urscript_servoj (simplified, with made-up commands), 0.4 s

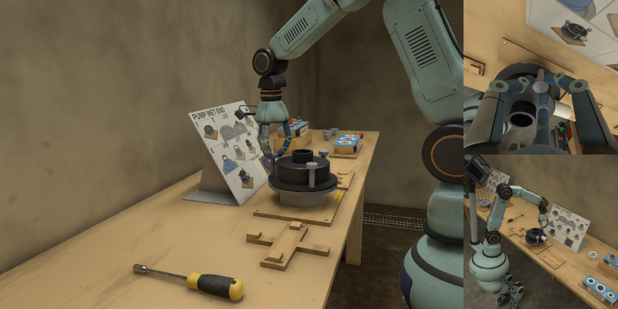R joints 18 8 107 3 57 74, 400 -131 145, -1 0 -100, -6 -100 0, 23, tips 0 -19 146, 18 6 146, -14 15 147. Torso joints 226. Base. Camera 86 792 372, 42 -88 -23, -91 -42 -4
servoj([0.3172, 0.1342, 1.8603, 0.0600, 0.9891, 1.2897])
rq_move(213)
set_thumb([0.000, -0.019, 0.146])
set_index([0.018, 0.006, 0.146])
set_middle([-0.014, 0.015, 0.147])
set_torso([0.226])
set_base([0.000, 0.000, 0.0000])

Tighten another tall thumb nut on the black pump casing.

servoj([0.3365, 0.0693, 1.7556, 0.0589, 1.1579, 1.2882])
rq_move(149)
set_thumb([0.000, -0.037, 0.147])
set_index([0.033, 0.018, 0.146])
set_middle([-0.033, 0.020, 0.147])
